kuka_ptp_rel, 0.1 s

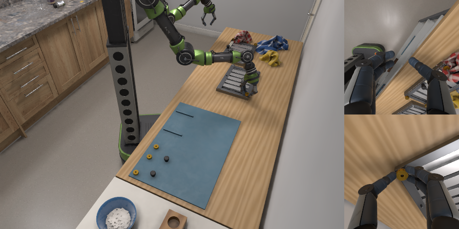R joints 4 24 69 -31 -69 -125, 652 -312 906, -1 2 -100, -59 81 2, 18, tips 0 -19 145, 12 16 146, -12 17 146. L joints 34 15 97 23 -79 146, 541 476 997, 0 -1 -100, 100 -4 0, 30, tips 0 24 145, 12 -23 146, -12 -23 147. Torso joints 737. Base. Camera 103 -1499 1904, 5 72 -69, 100 -8 0

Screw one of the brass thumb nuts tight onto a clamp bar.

R: PTP_REL {A1 -0.13, A2 2.94, A3 -4.93, A4 -0.54, A5 -6.07, A6 10.61}
R: GRIP(3.2)
L: GRIP(29.8)
